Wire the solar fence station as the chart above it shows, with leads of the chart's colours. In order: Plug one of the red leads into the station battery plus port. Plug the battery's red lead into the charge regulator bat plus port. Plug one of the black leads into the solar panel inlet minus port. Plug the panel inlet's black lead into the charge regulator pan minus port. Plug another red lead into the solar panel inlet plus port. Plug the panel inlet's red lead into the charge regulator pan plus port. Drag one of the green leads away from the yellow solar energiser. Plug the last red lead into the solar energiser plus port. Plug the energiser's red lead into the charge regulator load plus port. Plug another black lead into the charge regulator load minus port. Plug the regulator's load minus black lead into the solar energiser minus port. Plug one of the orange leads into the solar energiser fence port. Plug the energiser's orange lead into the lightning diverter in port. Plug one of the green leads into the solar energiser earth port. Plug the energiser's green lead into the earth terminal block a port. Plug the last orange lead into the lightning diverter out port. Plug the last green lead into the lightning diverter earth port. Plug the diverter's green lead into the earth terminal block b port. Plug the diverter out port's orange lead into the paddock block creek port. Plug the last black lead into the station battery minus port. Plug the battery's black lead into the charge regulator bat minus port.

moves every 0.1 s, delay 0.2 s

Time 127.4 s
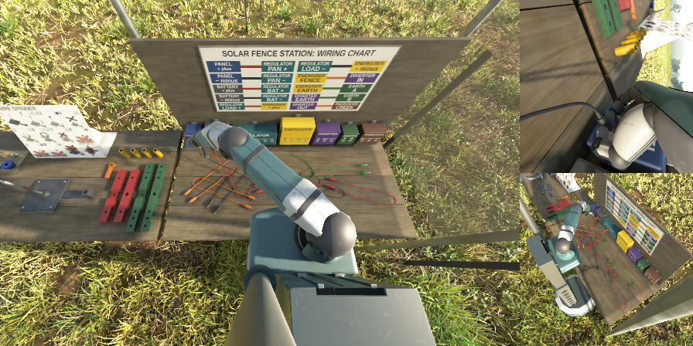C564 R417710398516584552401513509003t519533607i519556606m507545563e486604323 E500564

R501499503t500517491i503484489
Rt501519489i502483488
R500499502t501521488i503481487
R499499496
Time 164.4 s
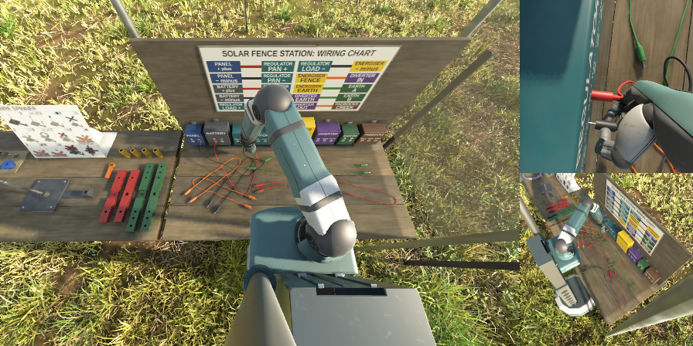C564 R480710396442562554556578471002t514534607i519555608m507545562e512579333 E500564

R499498511501502501500
R498498513
R497498514
hold
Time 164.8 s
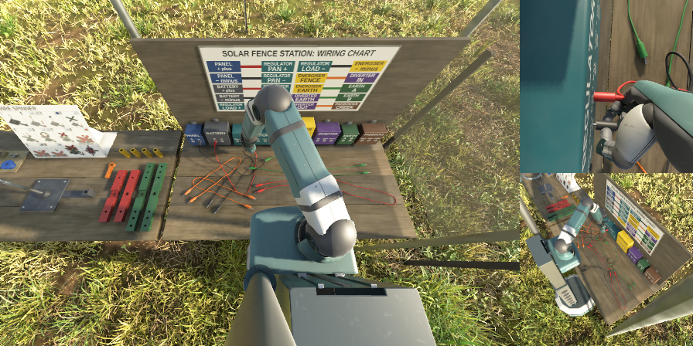C564 R480709399444558558552580470001t513535606i519556608m507545562e512580334 E500564

hold
hold
R498498506
R499498504
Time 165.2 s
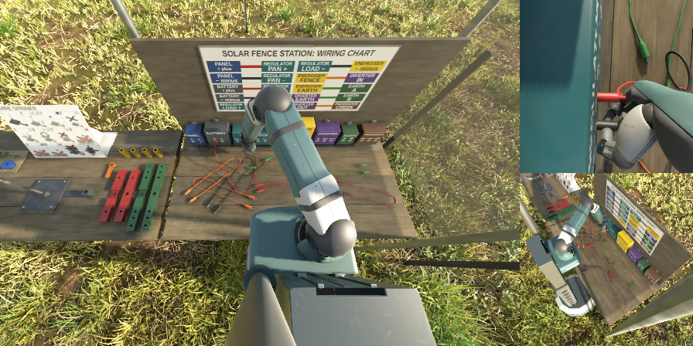C564 R480709400444558559552580470000t512535606i519556608m507545562e512581335 E500564

R498498505
R497497507
R496498509
R496499511
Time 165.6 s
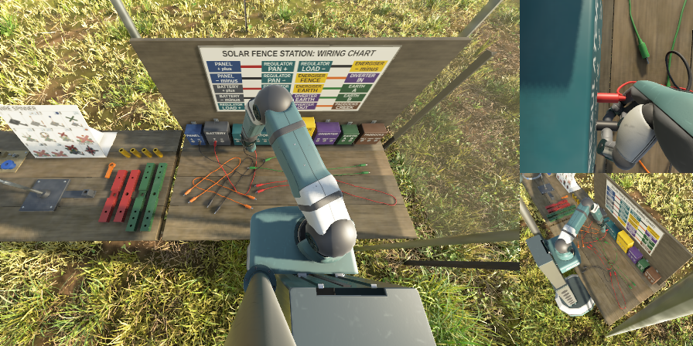C564 R481709399444558559551580470000t512535606i519556608m507545562e512580334 E500564

R496498511
R496498511
hold
hold
R498498505t508521487i504480486m500499501
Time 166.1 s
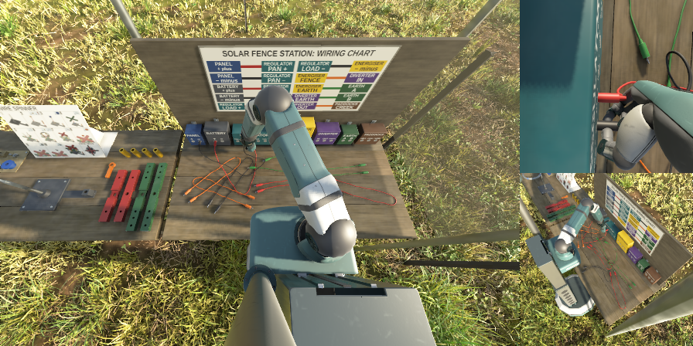C564 R481709400444558559551580469000t512535606i519556608m507545562e512581335 E500564

R500498500t507510495i502493494m500499505
R500499499t505495499i499509499m500498508
R500498499t504489500i498515500m500499506
R503496496t504488500i498515500m499500505
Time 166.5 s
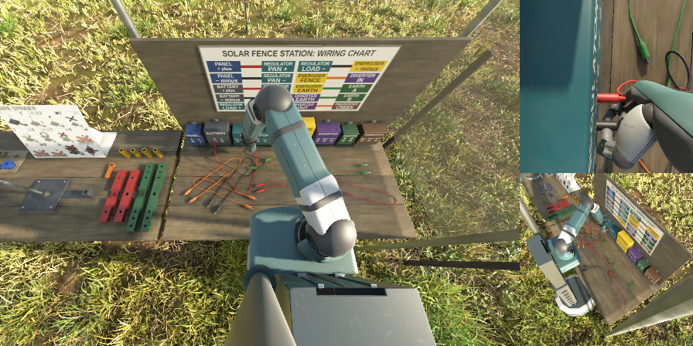C564 R481709399444558559551581470001t513534607i519557608m507544565e513580334 E500564

R505491492i498511500m499500506
R507480487500499500500t501498500i499506500
R511470486i499501501m500500503
R526464490503498499500i500498501
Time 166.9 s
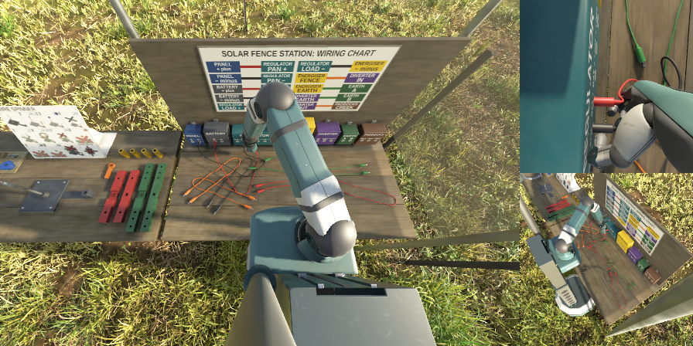C564 R482706396444558559552580471021t517522607i517573607m506543573e513577332 E500564

R542463495505496497500i500496500
R557473501506494495500
R565486505508493494500i500498500
R569495505509493493500
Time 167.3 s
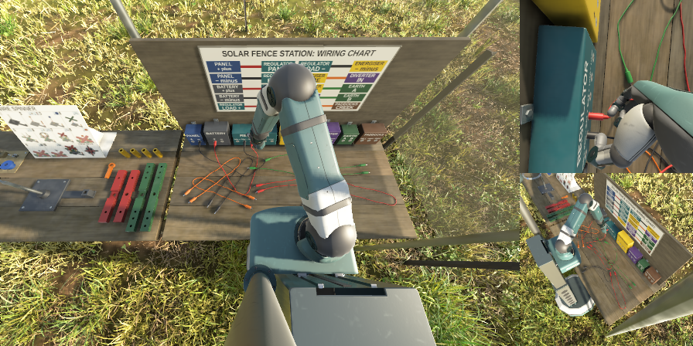C564 R495692393443556560555580477020t517523607i517572608m506543575e520564327 E500564

R571499502508494492500
R573501498508495491500
R573503494507495489500
R572504489506494488500
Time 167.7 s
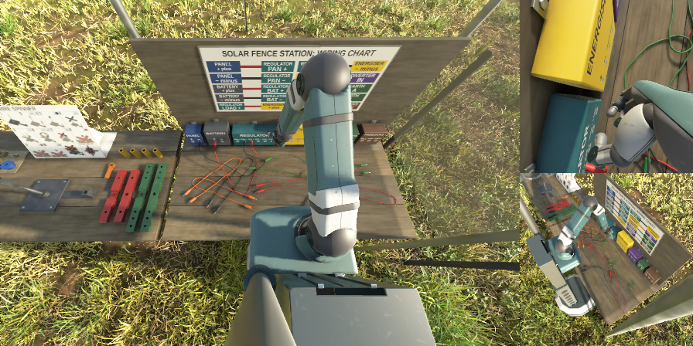C564 R523690394443556561565576491019t517523606i517571608m506543575e535559327 E500564

R571505485506495487500
R569506480506495487500
R568507476504495486500
R567508471503495484500
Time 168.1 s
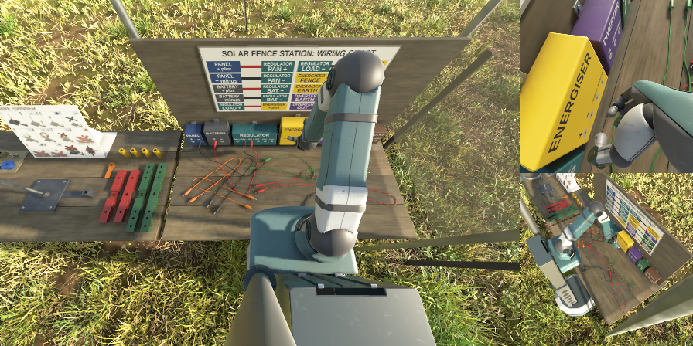C564 R548691390447559561576565502019t517523606i517571608m506543575e551559328 E500564

R564508466502496484500
R561509461501496483500
R558509457499496482500
R554510453497496482500
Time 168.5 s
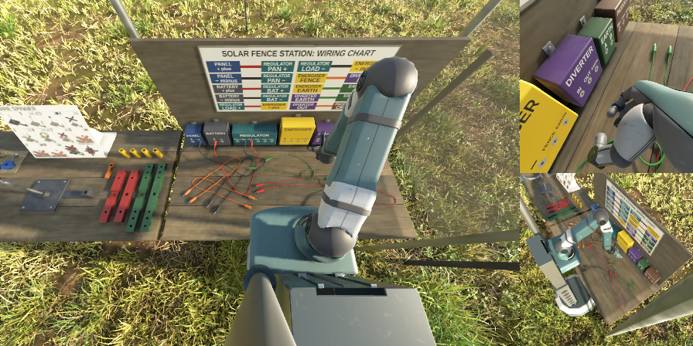C564 R578695376458568560589545512019t517523606i517571608m506543575e567561327 E500564

R550511449496496481500
R545512445494496481500
R539513442492495481500
R529517438489494482500
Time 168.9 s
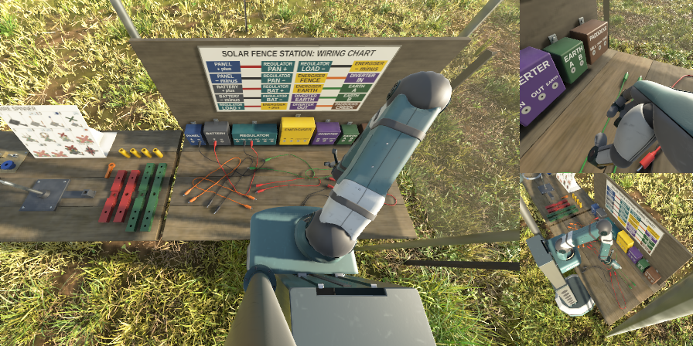C564 R599699356474579555596521516019t517523606i517571608m506543575e584565322 E500564

R517520438487493484500
R501522452488493489500
R489522470491493495500
R489515486494496499500
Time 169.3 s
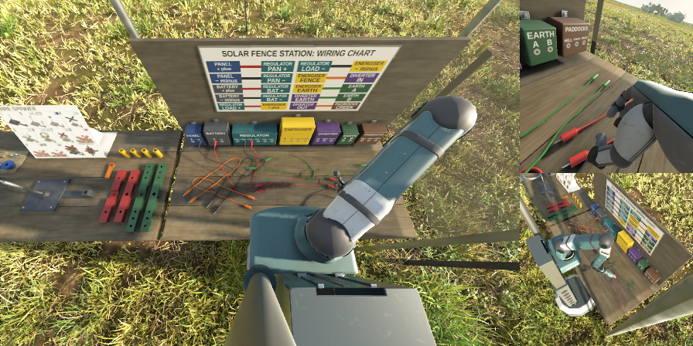C564 R609707331490591539597501524019t517523606i517571608m506543575e601573314 E500564

R495506495498498500500
hold
R500500500500500500500
hold
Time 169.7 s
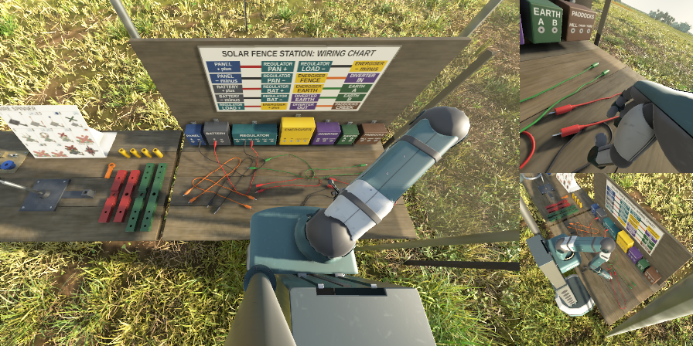C564 R606712325490594533596500529019t517523606i517571608m506543575e605580315 E500564

hold
R496504510500497500500t500504500i501495500
R491510520500493500500
R487520527500491500500i501495500
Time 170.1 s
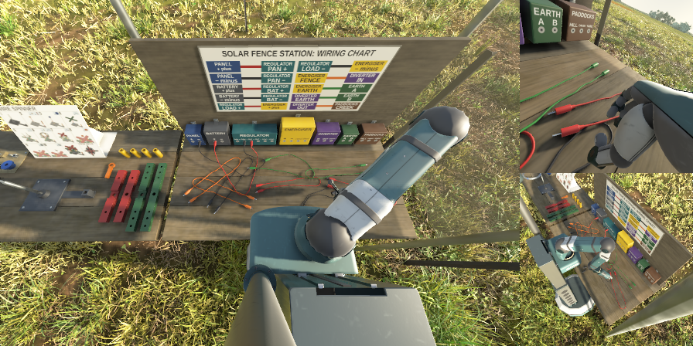C564 R606712326490594533596500529019t517523606i517570608m506543575e605580315 E500564

R486528528500491500500t500502500i500494500
R490525519500494500500t500502500
R496517508500497500500t500502500i500494500
R499508502t501503500i501494500
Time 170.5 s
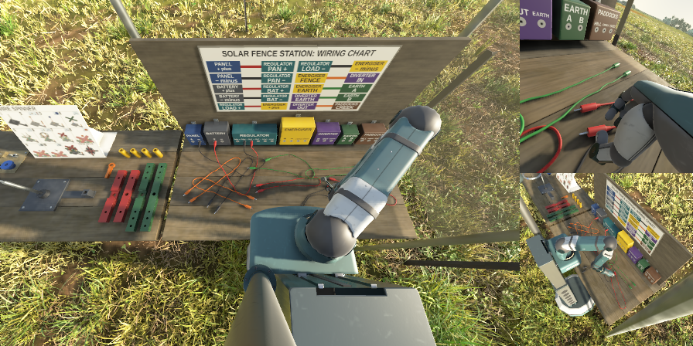C564 R601721336486594531591500541011t517528607i518563608m506543575e601587323 E500564

Rt501504500i501494500
Rt500504500i501494500
Rt500504500i500500499
Rt500497500i499510499
